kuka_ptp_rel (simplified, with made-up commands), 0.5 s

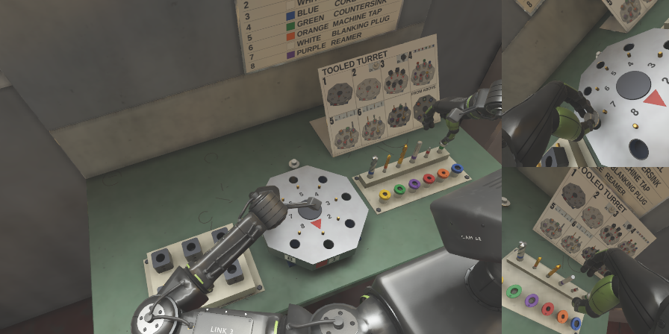R joints 80 77 -63 126 -109 80 -132, 432 -308 200, 0 0 -100, 100 0 0, 48, tips 15 15 124, 24 78 125, 6 78 125, -10 40 66, -22 39 59. L joints 68 62 -68 133 54 -76 54, 420 186 113, 0 0 -100, -96 27 0, 9, tips 16 -35 124, 24 -59 125, 6 -59 125, -10 -43 56, -22 -42 51. Torso joints 467. Base. Camera -42 339 929, 61 -15 -78, -34 -93 -10

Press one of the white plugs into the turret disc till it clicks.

L: PTP_REL {A1 -2.55, A2 1.11, A3 -0.99, A4 -0.11, A5 -2.69, A6 2.48, A7 -0.08}
L: GRIP(0.0)
